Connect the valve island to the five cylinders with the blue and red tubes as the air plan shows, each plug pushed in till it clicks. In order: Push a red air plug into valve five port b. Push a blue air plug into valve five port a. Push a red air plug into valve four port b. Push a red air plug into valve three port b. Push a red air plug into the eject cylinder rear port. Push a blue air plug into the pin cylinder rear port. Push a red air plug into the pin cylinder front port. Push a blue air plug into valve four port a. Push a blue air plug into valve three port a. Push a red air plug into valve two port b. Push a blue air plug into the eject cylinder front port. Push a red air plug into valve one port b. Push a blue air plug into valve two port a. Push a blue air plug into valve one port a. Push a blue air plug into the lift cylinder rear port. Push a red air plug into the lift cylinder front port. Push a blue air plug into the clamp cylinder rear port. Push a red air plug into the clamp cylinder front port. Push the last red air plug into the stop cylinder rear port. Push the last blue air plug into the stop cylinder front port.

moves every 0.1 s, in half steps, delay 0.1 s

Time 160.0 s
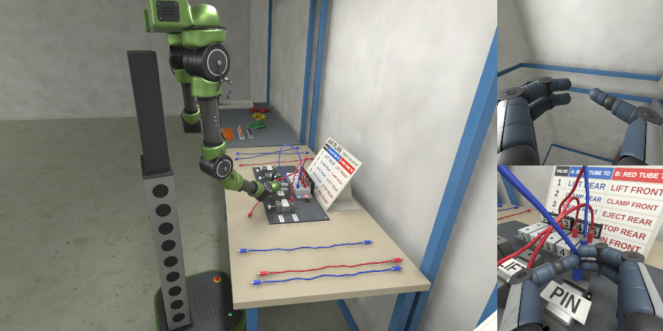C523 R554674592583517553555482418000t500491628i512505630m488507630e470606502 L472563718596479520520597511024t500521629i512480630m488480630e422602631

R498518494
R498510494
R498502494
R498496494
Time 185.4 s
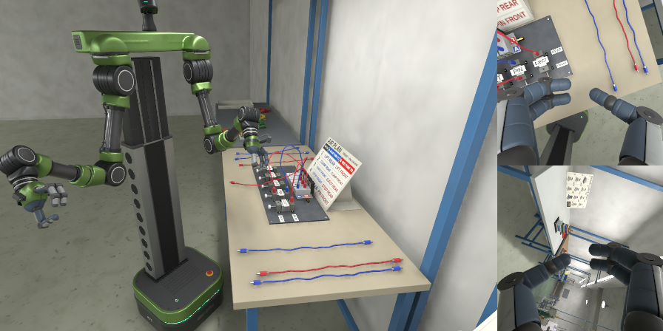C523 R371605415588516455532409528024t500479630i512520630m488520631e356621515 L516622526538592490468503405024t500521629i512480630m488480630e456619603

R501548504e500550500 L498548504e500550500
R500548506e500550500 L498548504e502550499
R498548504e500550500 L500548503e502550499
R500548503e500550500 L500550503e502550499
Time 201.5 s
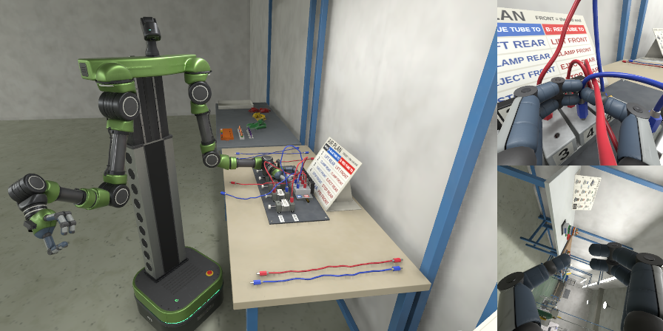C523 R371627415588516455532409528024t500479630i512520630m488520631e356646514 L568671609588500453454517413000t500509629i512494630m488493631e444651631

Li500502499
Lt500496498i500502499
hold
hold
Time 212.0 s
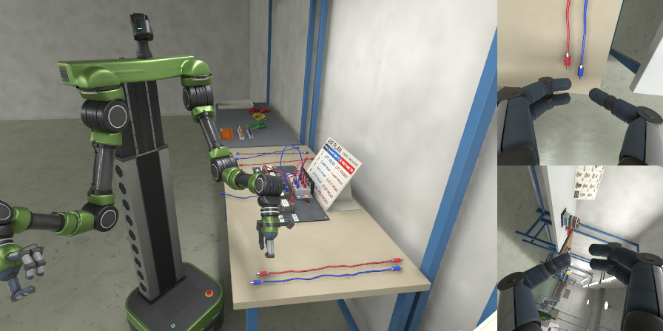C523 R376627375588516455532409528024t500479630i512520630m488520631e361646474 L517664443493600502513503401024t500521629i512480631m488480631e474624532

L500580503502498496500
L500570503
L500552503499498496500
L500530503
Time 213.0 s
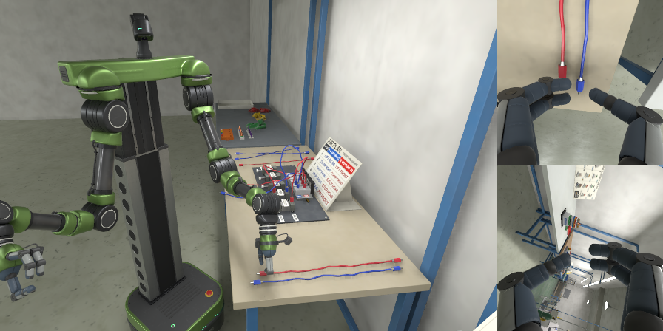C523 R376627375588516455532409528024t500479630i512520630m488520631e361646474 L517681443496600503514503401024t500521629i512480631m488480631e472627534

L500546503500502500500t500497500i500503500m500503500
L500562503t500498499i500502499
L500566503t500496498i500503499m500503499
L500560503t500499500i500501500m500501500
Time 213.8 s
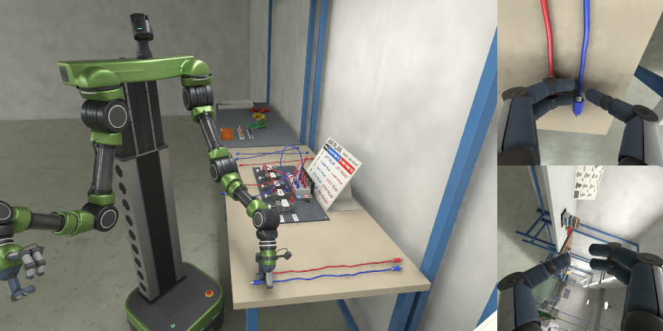C523 R376627375588516455532409528024t500479630i512520630m488520631e361646474 L517696443496600502513503401013t500515628i512486629m488485630e473625533

L497516505t500495500i500503501m500504500
Lt500495500i500503501m500504500
Lt500495500i500503502m500499501
L497514508t500495500i500503502
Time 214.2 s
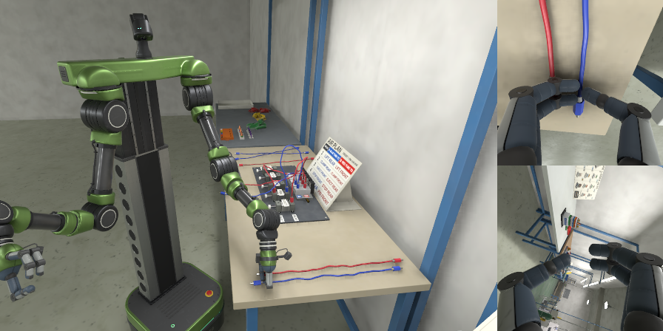C523 R376627375588516455532409528024t500479630i512520630m488520631e361646474 L517696443496600503513503401001t500510630i512492629m488491629e474624532

Lt500495500i500503502
Lt500494500i500504501
L496510511t500498499i500505500
L495500510t500497498i500501500m500498502
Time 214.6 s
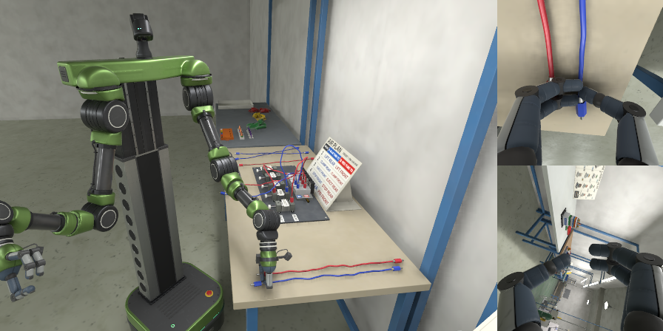C523 R376627375588516455532409528024t500479630i512520630m488520631e361646474 L517697443496600503513503401000t500506631i512495631m488492629e474624532

L497486508t500494496i500503498m500501501
L497464505m500502500
L498446504t500495497i500503498
L498454504t500495497i500504498m500502499
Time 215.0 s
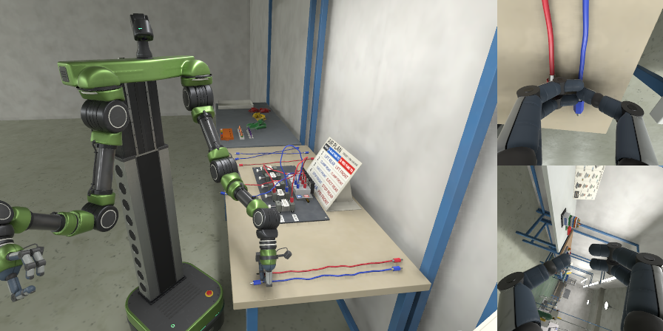C523 R376627375588516455532409528024t500479630i512520630m488520631e361646474 L517694443496600503513503401000t500504630i512496631m488492630e473626533

L498474504m500502499
Lt500495497i500505498m500503499
Lt500499499i500502499m500501500
hold
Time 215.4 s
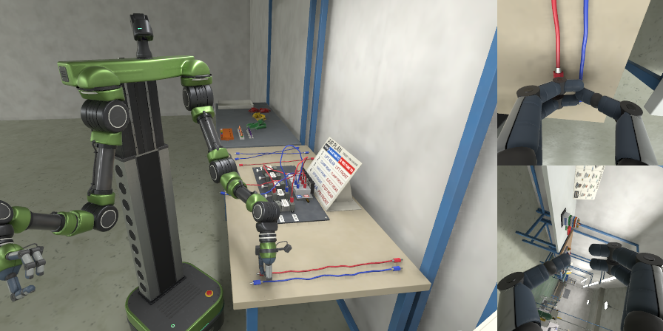C523 R376627375588516455532409528024t500479630i512520630m488520631e361646474 L517689444496600502513503401000t500502629i512496631m488493629e472627534

hold
L500520503t500500499i500501499m500499500
L500540503501500502500t500501499
L500546503t500500499
L501536502
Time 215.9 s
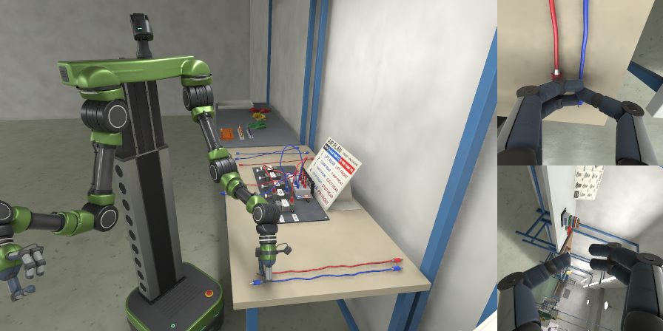C523 R376627375588516455532409528024t500479630i512520630m488520631e361646474 L517692444495600503513503401000t500504629i512496630m488493630e473626534

L498520501t500503500i500497500m500497500
L498510501t500511501i500490501m500492501
L498506504t500514500i500488500m500488502
L498500504t500513500i500486500m500488503
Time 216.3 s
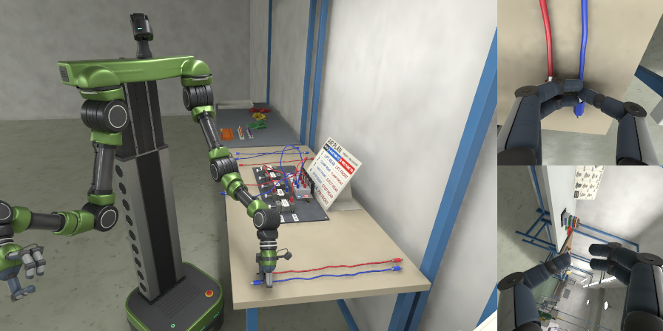C523 R376627375588516455532409528024t500479630i512520630m488520631e361646474 L517696443495600503513503401000t500508629i512493630m488491628e474625532

L498480504i500487501m500492501
L498458504i500489501m500497500
L498432504i500495501
L500418503i500501500
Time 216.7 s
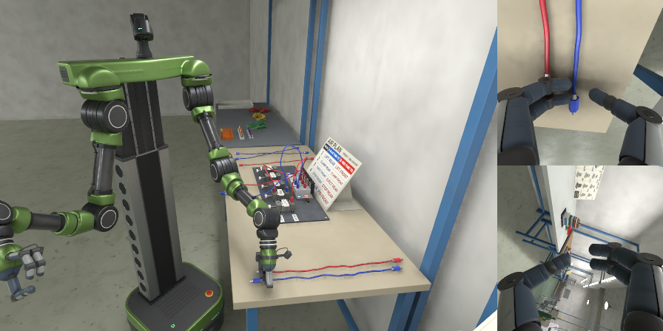C523 R376627375588516455532409528024t500479630i512520630m488520631e361646474 L517694443495600503513503401024t500521629i512479630m488480630e473626533

L500428503
L500450503
L500474503
hold
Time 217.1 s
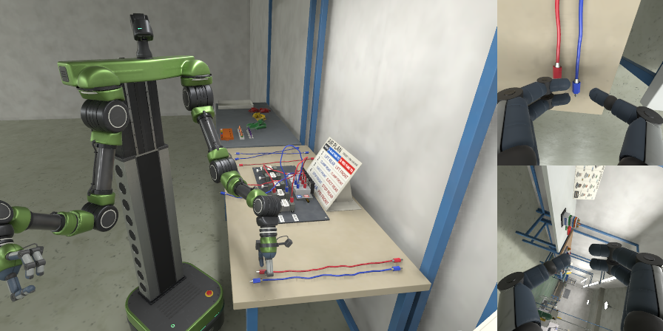C523 R376627375588516455532409528024t500479630i512520630m488520631e361646474 L517682443495600503513503401024t500521629i512479630m488480630e473626534

hold
hold
L498522507t500496500i500504500m500504500
L496546511499498498500t500498500i500501500m500501500
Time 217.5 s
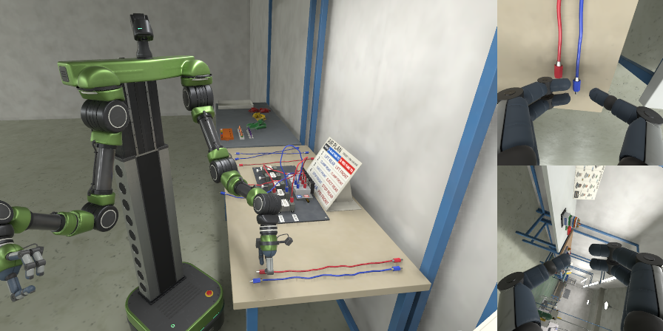C523 R376627375588516455532409528024t500479630i512520630m488520631e361646474 L517681443495600503513503401024t500521629i512480630m488480630e473626534

L496564514499496498500t500496498i500503499m500503499
L496566511499494498500t500499500i500501500m500501500
L497560508t500497498i500503499m500503499
L497550505t500497501i500504501m500504501
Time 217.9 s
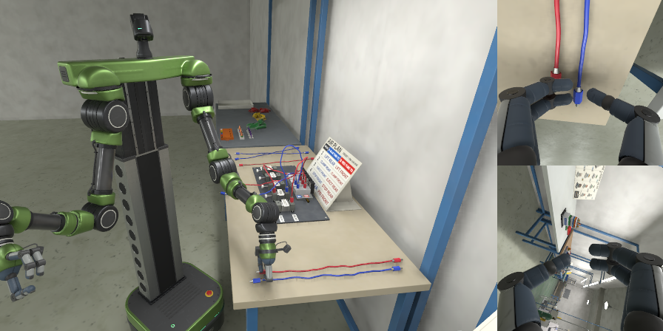C523 R376627375588516455532409528024t500479630i512520630m488520631e361646474 L516692445495600503516503401018t500517629i512482630m488483630e472628535

L498534504t500496501i500504501m500504501
L500518503i500504501m500504501
L500516506t500496501i500504501m500505500
Lt500495500m500505500
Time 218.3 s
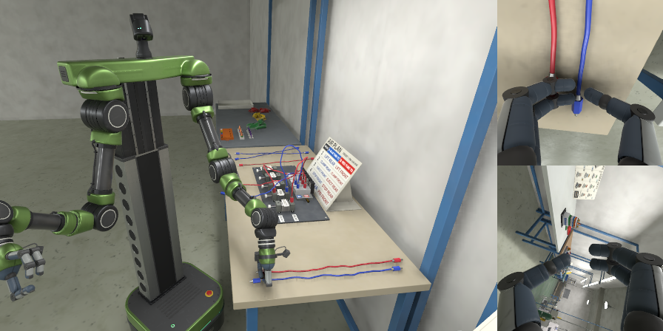C523 R376627375588516455532409528024t500479630i512520630m488520631e361646474 L516696445496600503516503401010t500514629i512486630m488487631e472627535

Lt500495500i500504501m500505500
Lt500495500m500505500
Lt500495500i500503501m500505500
Lt500495500i500503502m500505500
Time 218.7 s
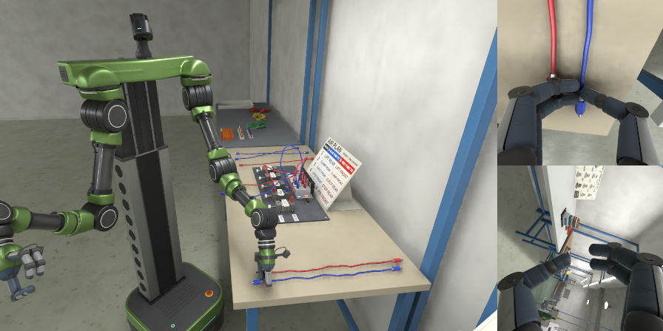C523 R376627375588516455532409528024t500479630i512520630m488520631e361646474 L516696444496600503516504401000t500508630i512492629m488493631e472626534

Lt500495500i500502502m500500499
L498508510t500499499i500502502
L498496507i500504501m500500499
L498482507i500504501
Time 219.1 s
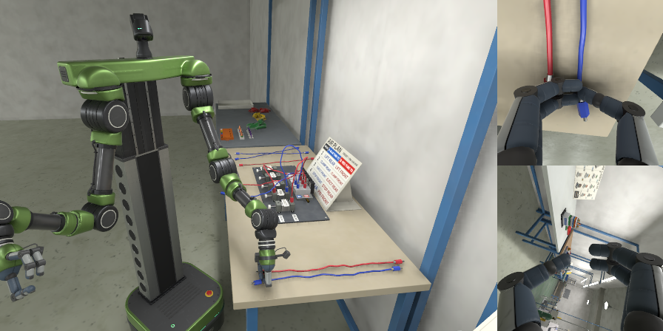C523 R376627375588516455532409528024t500479630i512520630m488520631e361646474 L516697445496600502516503401000t500506630i512495630m488492631e472627534

L500460506i500505501
L498444504t500497498i500501499m500502499
L500452503t500494497i500502498m500504498
L498474504t500491495i500504496m500506497
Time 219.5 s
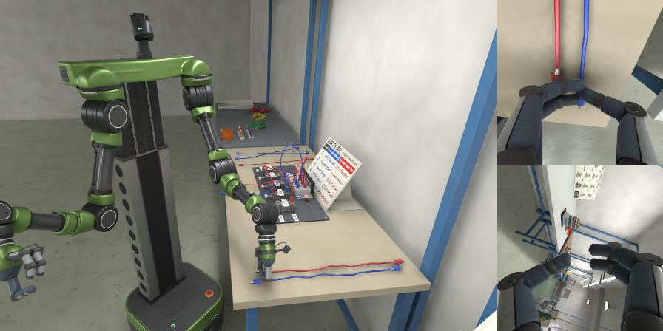C523 R376627375588516455532409528024t500479630i512520630m488520631e361646474 L516690445496600502516503401000t500506629i512497631m488493630e471628536

hold
Lt500497498i500503498m500503499
Lt500498499i500502499m500502500
hold
L500512503t500499499i500501499m500501499
L501534502t500501500i500500501m500499500
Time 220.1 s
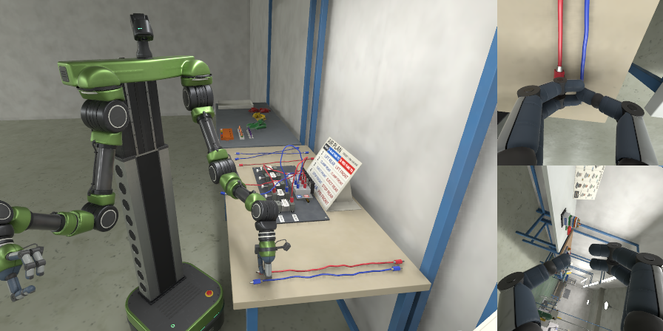C523 R376627375588516455532409528024t500479630i512520630m488520631e361646474 L516689445496600502516503401000t500504629i512497630m488495630e471629536

L501546502501500502500i500501500
L501540502t500499500m500501500
L500526503t500501500i500499499m500499500
L498514504t500507500i500492500m500493500
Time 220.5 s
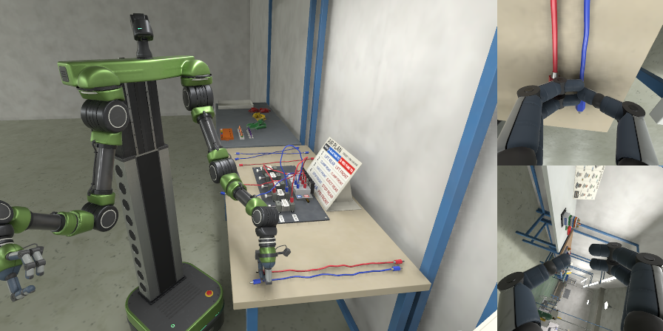C523 R376627375588516455532409528024t500479630i512520630m488520631e361646474 L516695445495600503516504401000t500505629i512496631m488495630e472627535

Lt500514501i500488500m500487502
L498506504t500514501i500486500m500486502
L498490501t500514501i500489500m500490501
L498468501t500510500i500494500
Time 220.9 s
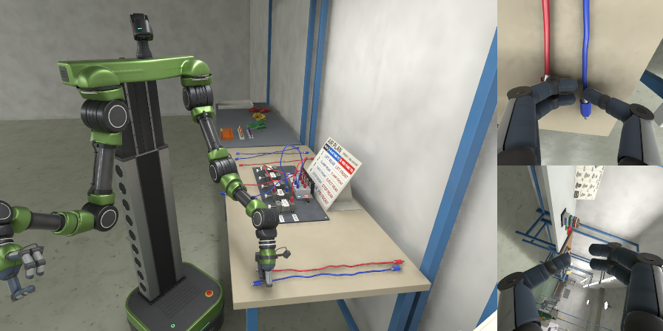C523 R376627375588516455532409528024t500479630i512520630m488520631e361646474 L516697445495600503516504401012t500515629i512486630m488485630e472627535

L498442504t500505500
L498420504t500499500
L498422504
L500440503
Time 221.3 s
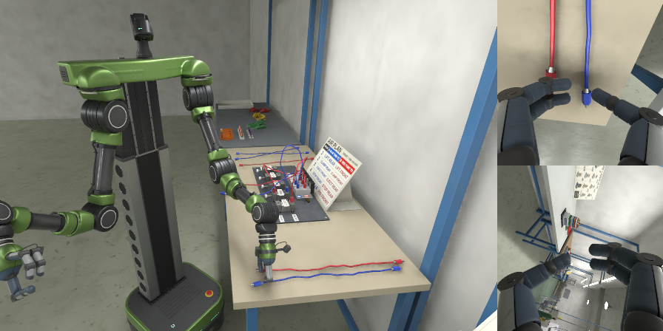C523 R376627375588516455532409528024t500479630i512520630m488520631e361646474 L516689445495600503516503401026t500523629i512480630m488480631e472628536

L500466503
hold
hold
L500496503
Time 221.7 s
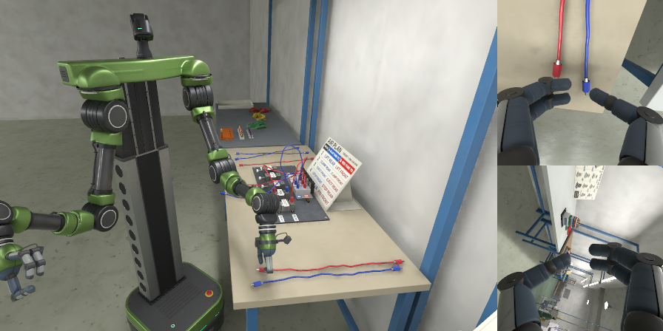C523 R376627375588516455532409528024t500479630i512520630m488520631e361646474 L516681445495600503516504401024t500521629i512480631m488480631e472628536

hold
hold
hold
L502524496499494498500t500496500i500503500m500504500
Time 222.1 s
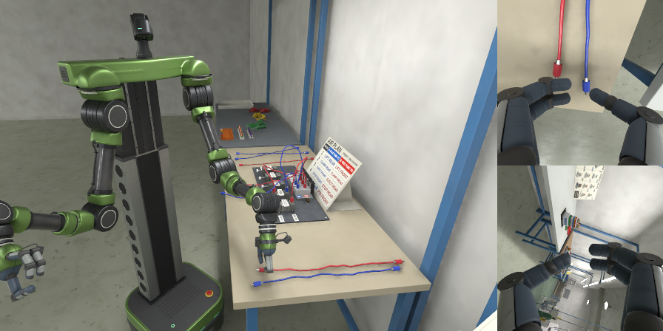C523 R376627375588516455532409528024t500479630i512520630m488520631e361646474 L516681445495600503516504401024t500521629i512480631m488480631e472628536

L502548490499486498500t500498499i500502499m500502499
L501564489499480498500t500497500i500503500m500503500
L501566492497478500500t500498499m500502499
L499560496497484500500t500496498i500503499m500503499
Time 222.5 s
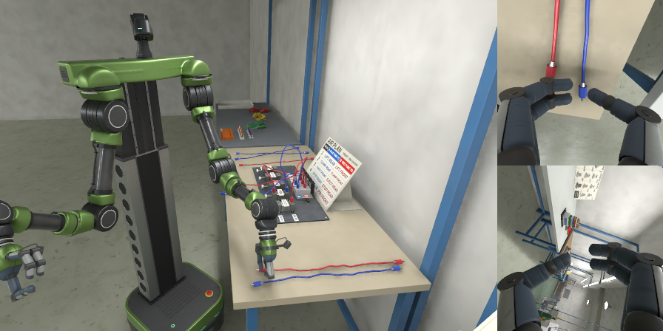C523 R376627375588516455532409528024t500479630i512520630m488520631e361646474 L517687443495600502523503403019t500519629i512482630m488482630e472627534

L500550500t500499500i500501500m500501500
L500532503t500498500i500502500m500502500
L498518504500500500500t500497502i500504501m500504501
hold
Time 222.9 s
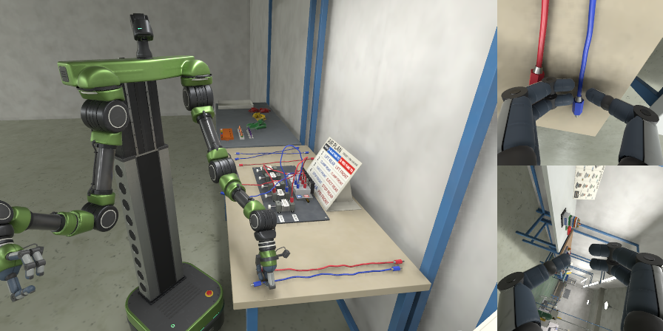C523 R376627375588516455532409528024t500479630i512520630m488520631e361646474 L517697443495600501529503404015t500516628i512484630m488484630e472626533

Lt500496501i500505500m500504500
L498502504t500496501i500505500m500505500
Lt500496501i500505500m500505500
Lt500496500i500505500m500505500
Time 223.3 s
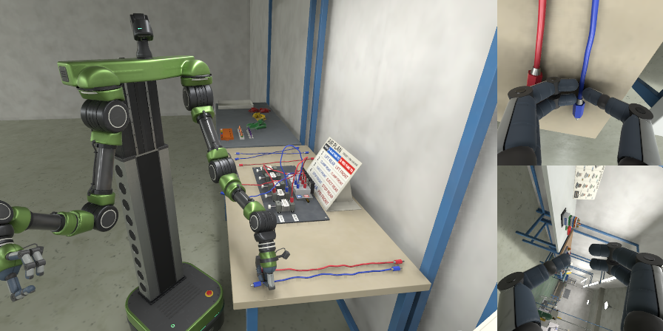C523 R376627375588516455532409528024t500479630i512520630m488520631e361646474 L516698442495600501529503404005t500511629i512490631m488489630e472626533

Lt500497500i500506500m500499500
Lt500500499i500506499
L500502506i500504499
L500492506t500496498i500503497m500505498
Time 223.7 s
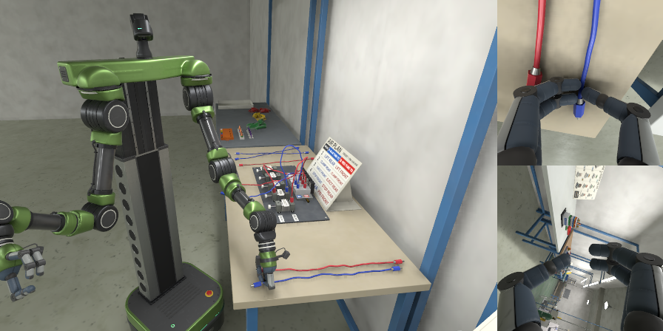C523 R376627375588516455532409528024t500479630i512520630m488520631e361646474 L517698442495600501529502404003t500511630i512493632m488489631e472626533

L498478504t500493496i500504496m500507497
L500456503t500492496i500505496m500507497
L500442503t500495497i500504497m500504498
L500452503t500496498i500503498m500503499
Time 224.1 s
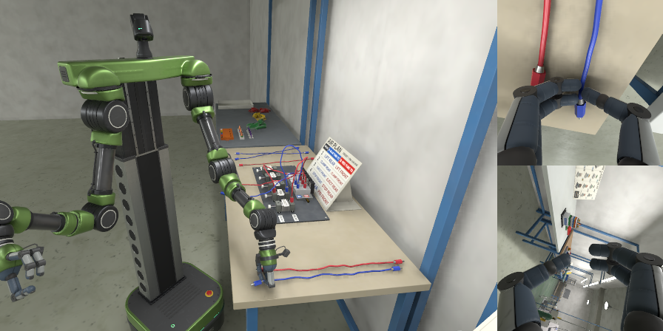C523 R376627375588516455532409528024t500479630i512520630m488520631e361646474 L517694443495600501529503404001t500510629i512493631m488491630e471627534

hold
hold
hold
hold
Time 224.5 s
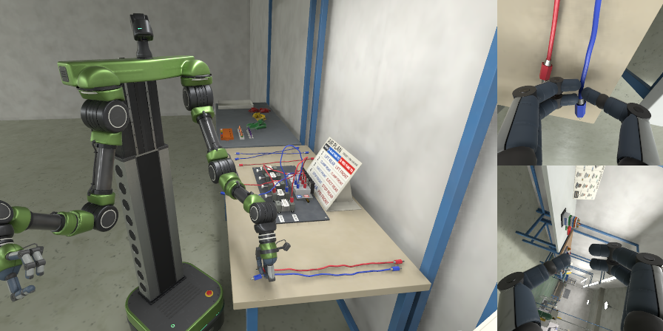C523 R376627375588516455532409528024t500479630i512520630m488520631e361646474 L517689443495600501529503404002t500510629i512492631m488491631e471627534

L496466501499506493500
L493432501498512486500
L489398502499516477500
L487380503499518474500i500504498
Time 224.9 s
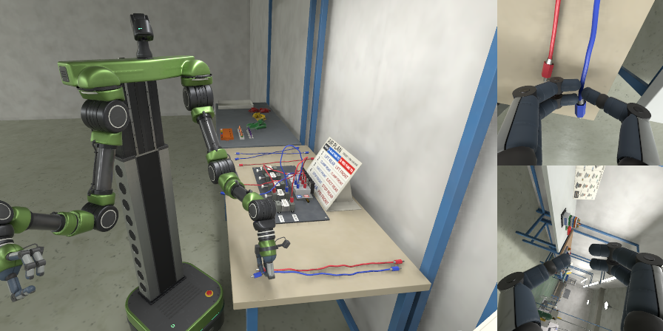C523 R376627375588516455532409528024t500479630i512520630m488520631e361646474 L516684442499600501526501404002t500510629i512492631m488491631e470628535

L485372505498520473500t500495497i500505497m500504498
L485370505496522471500t500494497
L485368505496522471500t500493496i500506497m500505497
L487368506496522471500
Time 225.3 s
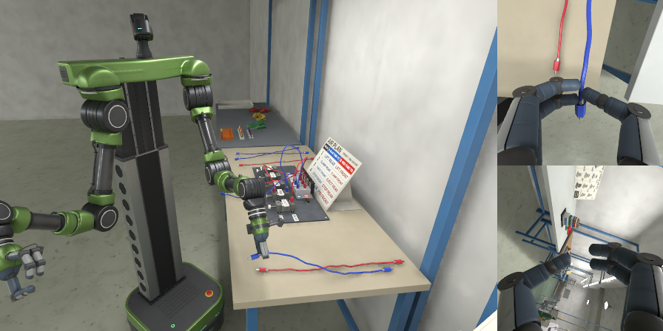C523 R376627375588516455532409528024t500479630i512520630m488520631e361646474 L514662442516599498514496401001t500510629i512492631m488491631e466631536

L485368507496522471500t500492495i500507496m500506497
L487368506496522471500
L487368506494522471500
L488368505494522471500
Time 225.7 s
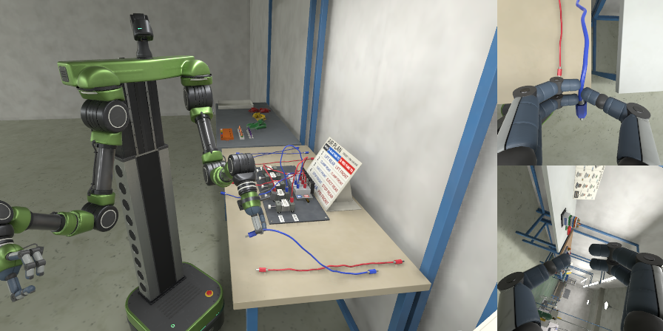C523 R376627375588516455532409528024t500479630i512520630m488520631e361646474 L512638443533594492499492400000t500510629i512492631m488492630e464630534

L491370505494524471500
L493370504494524471500
L495368504494526471500
L497368503492526472500
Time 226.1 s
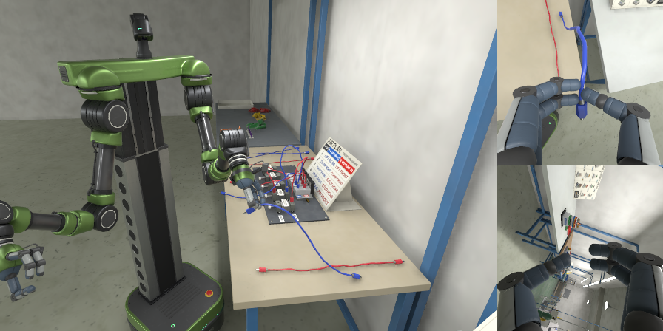C523 R376627375588516455532409528024t500479630i512520630m488520631e361646474 L511615443547586482483489402000t500509629i512492631m488492630e464627530

L497368505491526474500
L494370508491528474500
L495370515488530474500
L497372524488532474500
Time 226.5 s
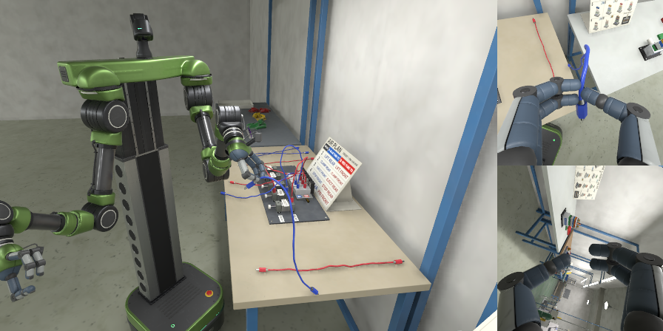C523 R376627375588516455532409528024t500479630i512520630m488520631e361646474 L510591443557576469465489407000t500509629i512493631m488492630e466620524

L502382546486534475500
L508396570486534475500
L511418596486534478500
L514436615486534478500
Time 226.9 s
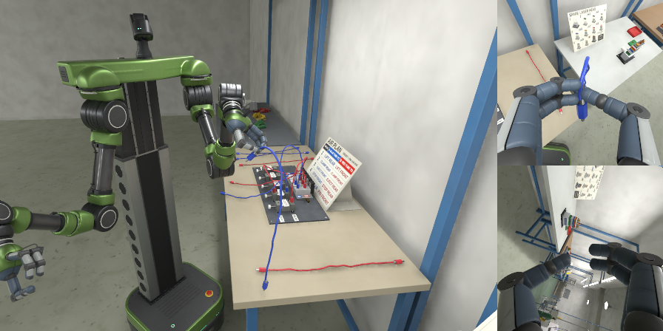C523 R376627375588516455532409528024t500479630i512520630m488520631e361646474 L510569449560563451445489417000t500509629i512493631m488492630e472615522

L516454626486534478500
L517464630488534476500
L519472632486532475500
L520476633486530475500
